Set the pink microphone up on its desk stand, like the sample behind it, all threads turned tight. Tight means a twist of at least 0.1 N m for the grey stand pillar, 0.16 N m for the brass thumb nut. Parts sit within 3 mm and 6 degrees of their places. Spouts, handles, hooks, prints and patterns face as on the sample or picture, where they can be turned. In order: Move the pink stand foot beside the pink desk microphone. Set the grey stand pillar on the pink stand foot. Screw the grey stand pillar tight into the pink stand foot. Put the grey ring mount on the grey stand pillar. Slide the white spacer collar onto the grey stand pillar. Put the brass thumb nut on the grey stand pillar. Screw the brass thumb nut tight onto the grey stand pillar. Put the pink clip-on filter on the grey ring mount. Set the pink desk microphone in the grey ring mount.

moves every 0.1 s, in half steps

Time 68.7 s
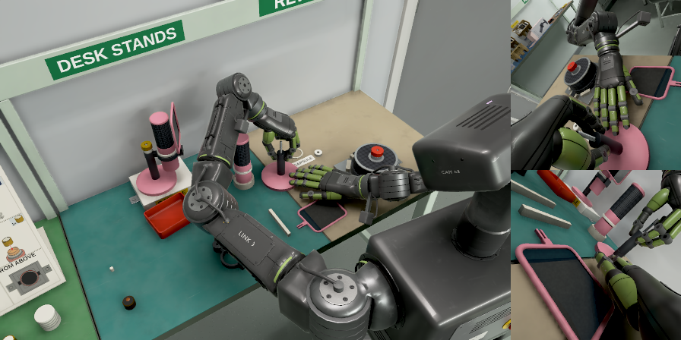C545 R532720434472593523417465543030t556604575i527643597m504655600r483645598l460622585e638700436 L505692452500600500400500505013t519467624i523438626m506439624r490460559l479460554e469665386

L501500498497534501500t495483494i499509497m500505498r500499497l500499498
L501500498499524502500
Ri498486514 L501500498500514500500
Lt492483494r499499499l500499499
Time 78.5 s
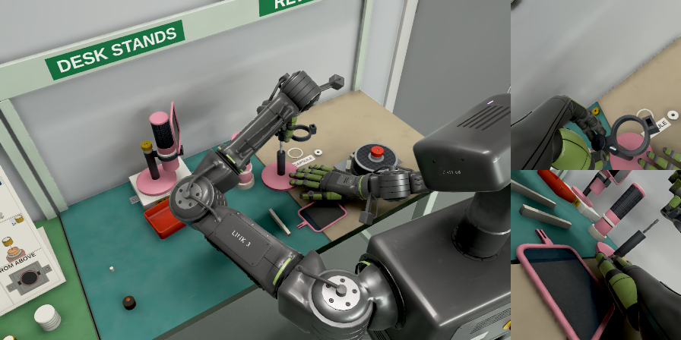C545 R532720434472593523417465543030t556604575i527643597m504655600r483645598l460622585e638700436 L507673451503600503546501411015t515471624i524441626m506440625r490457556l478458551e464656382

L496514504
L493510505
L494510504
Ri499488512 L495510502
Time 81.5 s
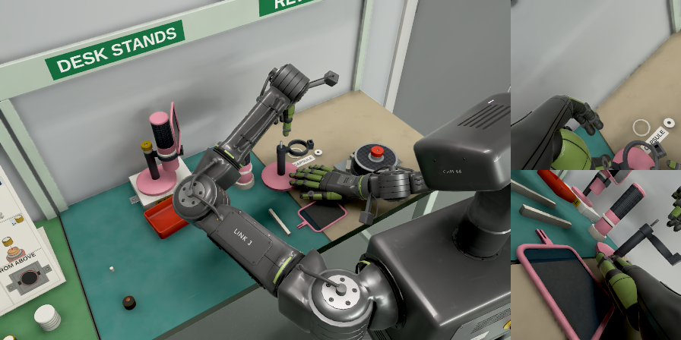C545 R532720434472593523417465543030t556604575i527643597m504655600r483645598l460622585e638699436 L507673461503600501525501403035t515478625i524428625m506428626r490459562l479460555e465656383

L538500575499560502500r500500502l501501503
L559502561502560501500r500500502
L570514544502560501500r500500502
L571530532502560501500r500500502l500500501
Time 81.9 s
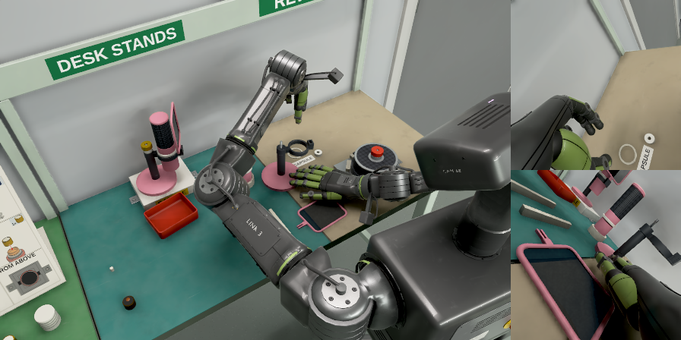C545 R532720434472593523417465543030t556604575i527643597m504655600r483645598l460622585e638699436 L520675473502600500479500402035t515478625i524428625m506428626r490459564l479461558e474657391

L561550517502560501500l500500501
Ri499488512 L545564505501560503500l500500501
L530570497501560503500
Rm504470524 L526570493502558501500
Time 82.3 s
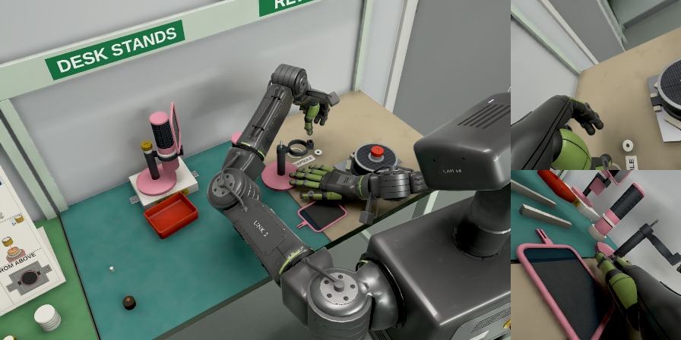C545 R532720434472593523417465543030t556604575i527644597m504655600r483645598l460622585e638699436 L530689474500600499439500421035t515478625i524428625m506428626r490459566l479461559e480665395

L518566491502554501500
L513558491502546501500
L510544494500536500500
L504530496500526500500e507508504
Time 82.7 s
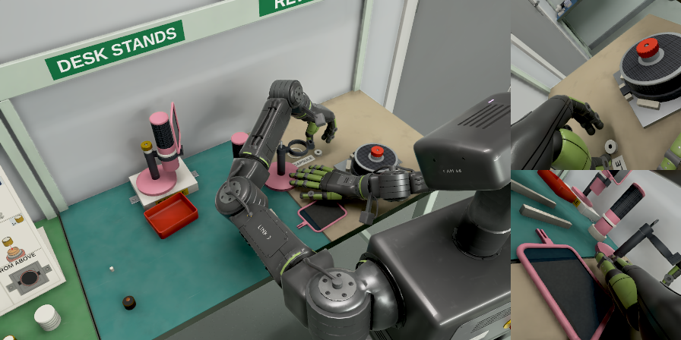C545 R532720434472593523417465543031t556604575i527644597m504655600r483645598l460622585e638699436 L533700472500600500417500444035t515478625i524428625m506428626r490459566l479461559e483672396

L501514498
Ri498488512 L498504499
Rm504469524 L500500500500500500500
hold
Ri499488511 L497502501
L495512502
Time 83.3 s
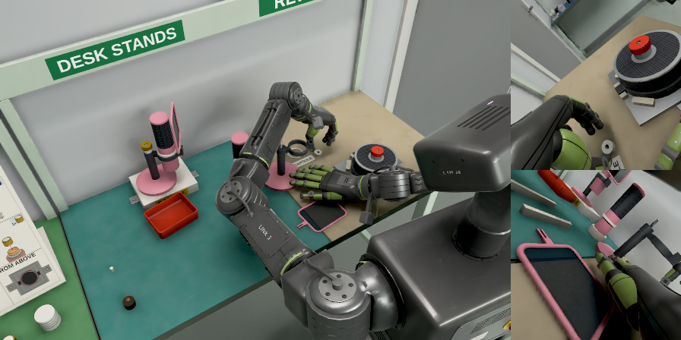C545 R532720434472593523417465543031t556604575i527644596m504655600r483645598l460622585e638700436 L533702472500600500415500447035t515478625i524428625m506428626r490459566l479461559e483673396

L494522504
Ri498487512 L496528504
L496526503t500494500i500505500m500506500
L497524501
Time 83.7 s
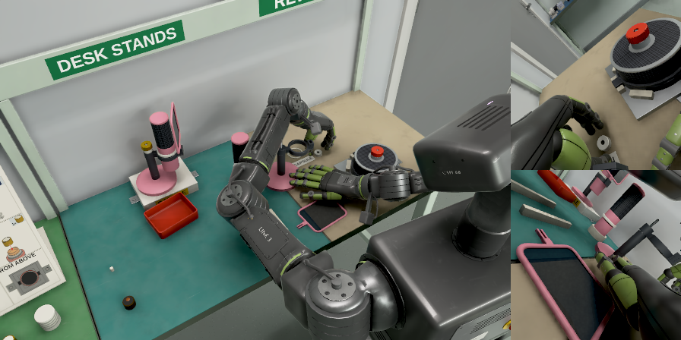C545 R532720434472593523417465543030t556604575i527643597m504655600r483645598l460622585e638700436 L532707473500600500415500447033t515477625i524429625m506429626r490459566l479461559e484675395

L498518499i500505500m500506500
L500510500t500495500i500505500m500506500
Lt500496500i500505500m500506500
Lt500496500i500506500m500506500
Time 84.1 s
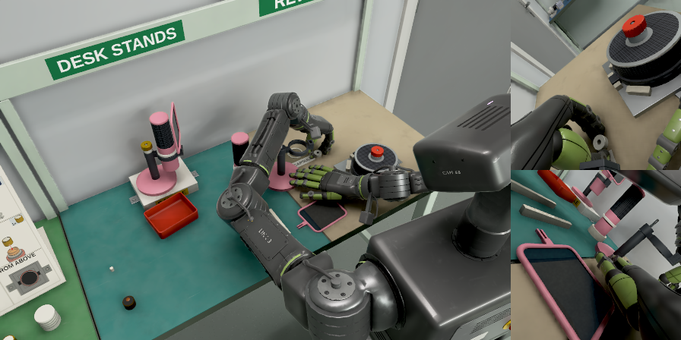C545 R532720434472593523417465543030t556604575i527643597m504655600r483645598l460622585e638700436 L532709472500600500415500447020t515471625i524436626m506437626r490459566l479461559e484677395

Lt500495500i500506500m500506500
Lt500499500i500506500m500501500
Li499506500
L497498501t500496499i499502500m500503499
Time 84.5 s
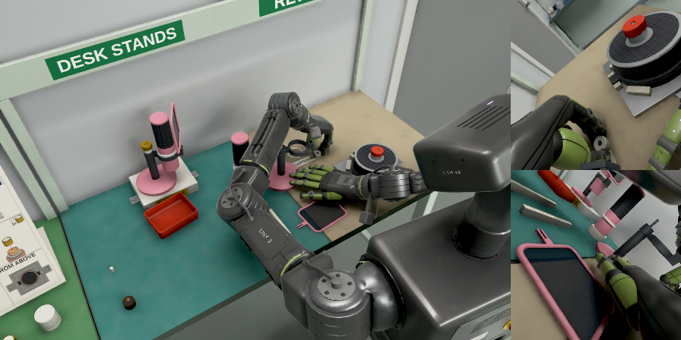C545 R532720434472593523417465543030t556604575i527643597m504655600r483645598l460622585e638700436 L532709473500600500415500447015t515471625i524441626m506439626r490459566l479461559e484677395

Ri499487512 L497482501t500490498i499502499m500506498
L497462501t501486496i499504498m500507497r500500497l501500497
L495444497
L488436489i499506498r500500497
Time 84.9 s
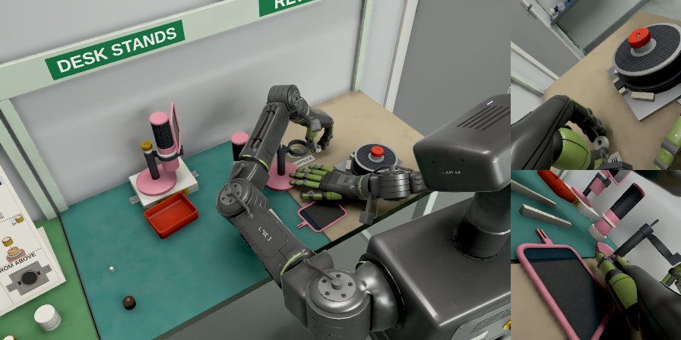C545 R532720434472593523417465543030t556604575i527643597m504655600r483645598l460622585e638700436 L532702472500600500415500447013t516469625i524441626m506440626r490459563l479461557e483673396

L479418483m500507497r500500497l501500497
L472406479
L466402474e476446490
L459408466t500488497r500500497l500500498
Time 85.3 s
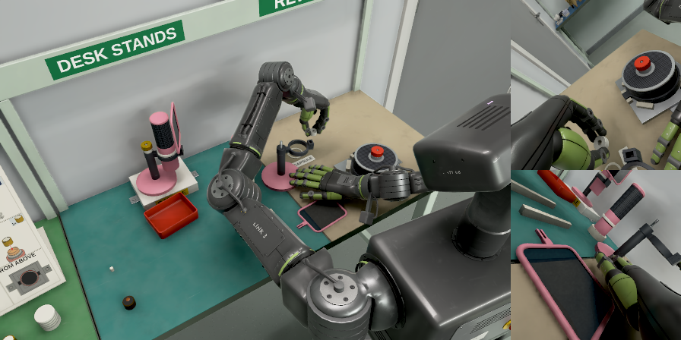C545 R532720434472593523417465543030t556604575i527643597m504655600r483645598l460622585e638699436 L527683468500600500416500446013t516469625i524441626m506440626r490459561l480461554e479664394

L443432453t500487497
L430462442i499507497m500508497l500499498
Ri498488512 L429480442t501485496r500499498
L437494448l500499499
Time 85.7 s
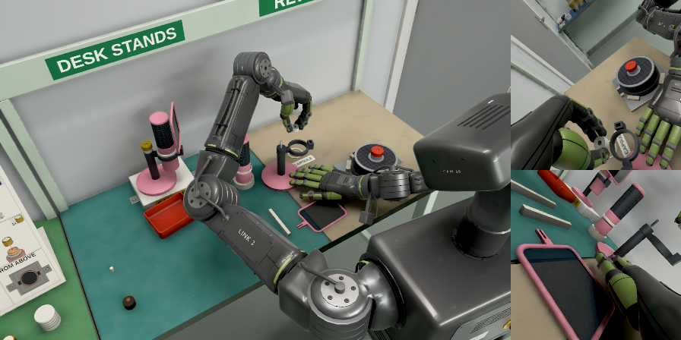C545 R532720434472593523417465543030t556604575i527643597m504655600r483645598l460622585e638699436 L513672456500600500416500446013t515469625i524442625m507440626r490459558l479460552e468661386

L450502461i498506498m499508497l500499499
L464502473t502484495r499499499
L482502487
L495500497
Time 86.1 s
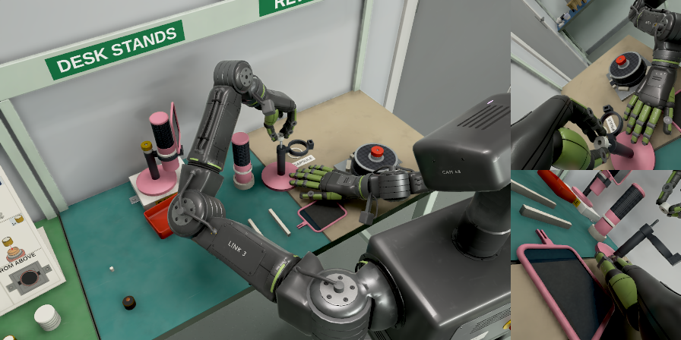C545 R532720434472593523417465543030t556604575i526644597m504655600r483645598l460622585e638699436 L505672449500600500415500447012t515468625i524441625m506440626r490458557l479459551e462663380

Ri499488512 Lr500499499l500499499
hold
hold
hold
L502508505503500499500
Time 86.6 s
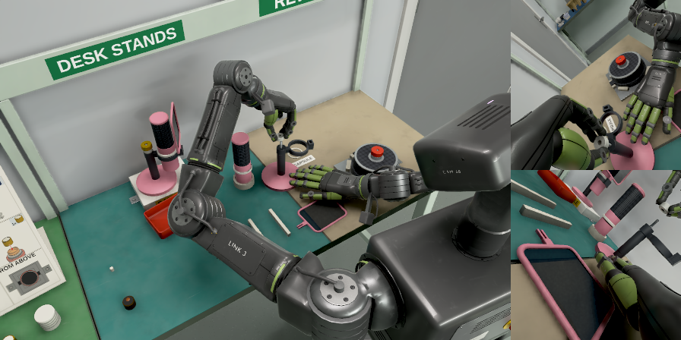C545 R532720434472593523417465543030t556604575i526644597m504655600r483645598l460622585e638699436 L505672449500600500415500447012t516468625i524441625m506440626r490457556l478459551e463663380

L505516507507502499500
Ri500488512 L503516508505500498500
L501512507
Ri500488511 L500510509
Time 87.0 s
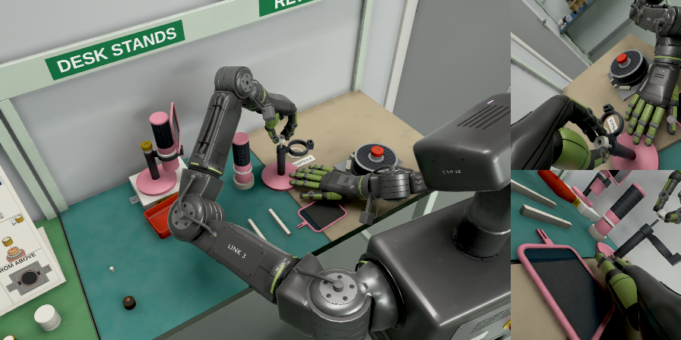C545 R532720434472593523417465543030t556604575i527644597m504655600r483645598l460622585e638699436 L506675451501600503416503447012t516468625i524441625m506440626r490457556l478459551e462665379

Ri499487512 L503510508e500500500
Ri499487511 L500510504e498498499
Ri499488511 L499508502
L499506502
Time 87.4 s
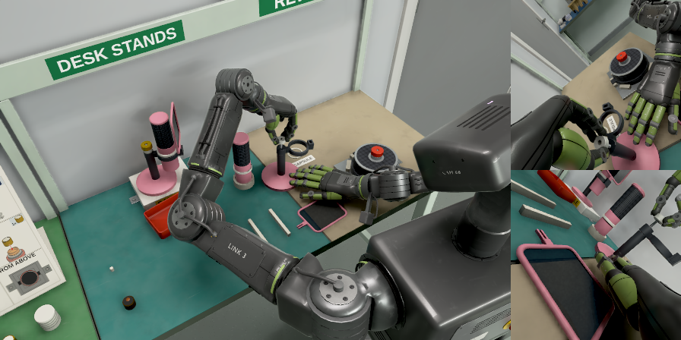C545 R532720434472593523417465543030t556604575i527643597m504655600r483645598l460622585e638699436 L506677452501600503415502447012t516468625i524441625m506440626r490457556l478459551e462665379

hold
hold
L499510502t500485496
L499520502
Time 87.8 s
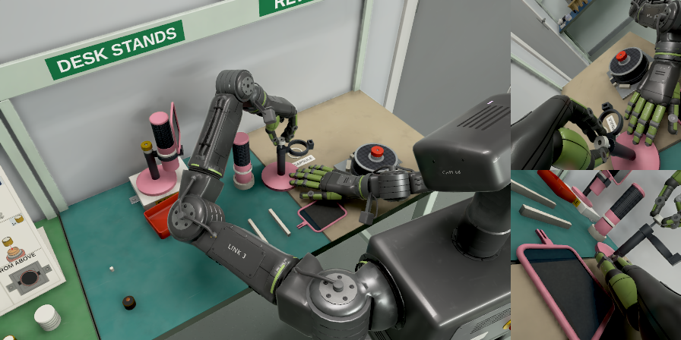C545 R532720434472593523417465543030t556604575i527643597m504655600r483645598l460622585e638699436 L506678452501600503415503447012t516468625i524441625m506440626r490457556l478459551e462666379

L499522502
L499516502
L499510502
Ri500488512
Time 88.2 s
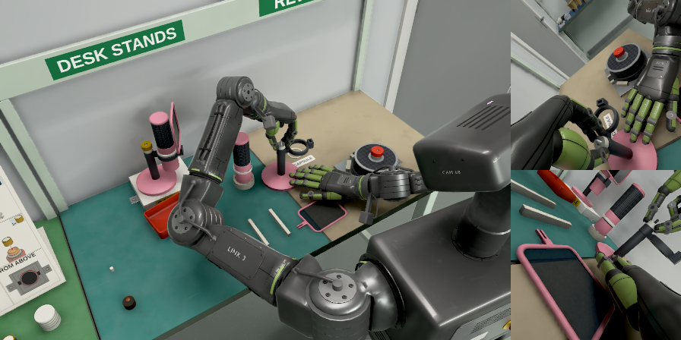C545 R532720434472593523417465543030t556604575i527643597m504655600r483645598l460622585e638699436 L506682452501600503415503447012t515468625i524441625m506440626r490457556l478459551e462668378

hold
hold
L499502502500502500500t500492498i499504499m500504498
Lt501500500i500501500m500501500
Lt500502500i500498500m500498500
